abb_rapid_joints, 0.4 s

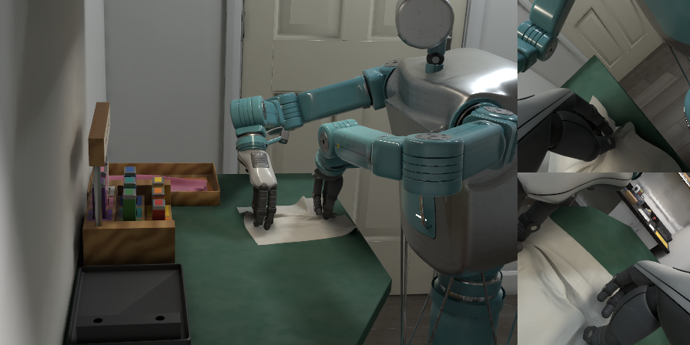R joints 90 8 -68 82 83 -71 -28, 537 86 815, 6 1 -100, -7 100 0, 31, tips 15 23 124, 21 78 126, 4 61 125. L joints 115 50 -101 132 96 -46 -11, 394 80 816, 0 1 -100, 0 100 1, 0, tips 16 -47 123, 21 -61 124, 4 -58 125. Torso joints 132. Base. Camera 853 1526 1416, -20 -93 -32, -98 20 4
T_ROB_R: MoveAbsJ [89.6,8.4,-67.6,82.2,82.9,-71.3,-28.1], vmax, fine, tool0;
T_ROB_R: g_MoveTo 31.3;
T_ROB_R: Set_thumb [15.1,23.1,124.4];
T_ROB_R: Set_index [21.0,77.9,126.1];
T_ROB_R: Set_middle [3.9,61.0,125.4];
T_ROB_L: MoveAbsJ [114.7,49.7,-101.3,132.3,96.0,-46.4,-11.1], vmax, fine, tool0;
T_ROB_L: g_MoveTo 0.0;
T_ROB_L: Set_thumb [15.7,-47.4,122.7];
T_ROB_L: Set_index [20.7,-61.3,124.1];
T_ROB_L: Set_middle [4.1,-57.8,125.3];
Set_torso [132.4];
Set_base [0.0,0.0,0.0];

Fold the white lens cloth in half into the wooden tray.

T_ROB_R: MoveAbsJ [89.5,8.4,-68.0,82.0,82.7,-71.5,-28.2], vmax, fine, tool0;
T_ROB_R: g_MoveTo 7.0;
T_ROB_R: Set_thumb [15.0,28.8,124.5];
T_ROB_R: Set_index [21.0,68.4,125.3];
T_ROB_R: Set_middle [3.9,52.2,125.6];
T_ROB_L: MoveAbsJ [114.6,49.8,-101.4,132.2,96.0,-46.4,-11.3], vmax, fine, tool0;
T_ROB_L: Set_thumb [17.1,-61.3,116.7];
T_ROB_L: Set_index [21.0,-54.6,122.1];
T_ROB_L: Set_middle [4.2,-49.9,121.8];
Set_base [0.1,-0.1,0.0];
